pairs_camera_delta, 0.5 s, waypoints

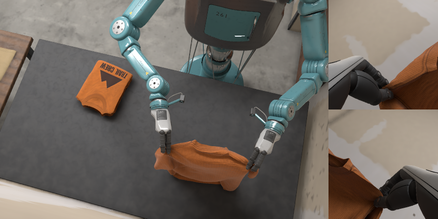R 7 136 1144, 6 94 33, 2 33 -94, 0, tips 16 40 126, 22 52 126, 4 48 125. L 290 191 1119, -35 86 36, 30 -27 92, 0, tips 16 -36 125, 22 -49 125, 4 -47 125. Base. Camera 1528, -2 -31 -95

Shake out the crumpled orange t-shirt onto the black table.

R: position x=+10 y=-31 z=+51 rotation rx=+3.6 ry=-0.9 rz=-2.1 grip=+1 thumb thumb_x=+4 thumb_y=+43 thumb_z=-24 index index_x=-4 index_y=-29 index_z=-15 middle middle_x=+1 middle_y=-13 middle_z=-8 | L: position x=+10 y=-32 z=+50 rotation rx=+3.4 ry=+2.2 rz=+1.6 thumb thumb_x=+5 thumb_y=-40 thumb_z=-21 index index_x=-5 index_y=+26 index_z=-15 middle middle_x=+1 middle_y=+12 middle_z=-7 | base forward=+0 left=+0 turn_left=+0.0
